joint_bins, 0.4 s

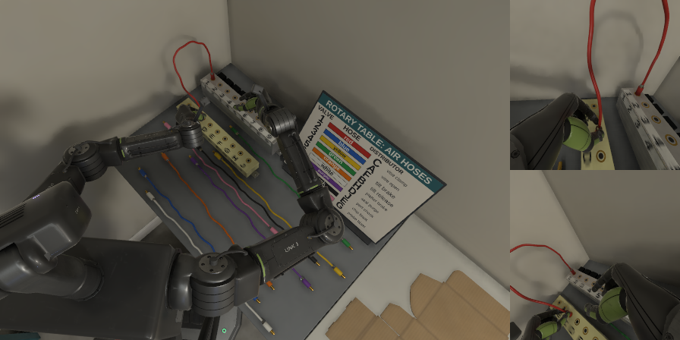R joints 50 52 -40 96 67 -51 73, 605 -215 191, 20 78 -59, 93 -34 -14, 13, tips 15 27 125, 15 67 126, 7 43 74, -10 40 66, -21 39 59. L joints 69 -3 -85 67 15 -87 146, 628 -67 76, 55 -33 -77, -51 -86 0, 3, tips 16 -34 124, 16 -60 126, 6 -44 71, -10 -40 61, -21 -40 55. Torso joints 455. Base. Camera -13 -301 1034, 42 2 -91, 8 -100 1

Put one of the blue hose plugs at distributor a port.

131 140 123 152 114 102 143 34 128 128 128 128 128 128 128 128 128 128 128 128 128 128 128 131 155 131 197 129 89 138 38 128 129 128 128 129 127 128 129 129 128 128 128 127 127 130 129 128 128 128
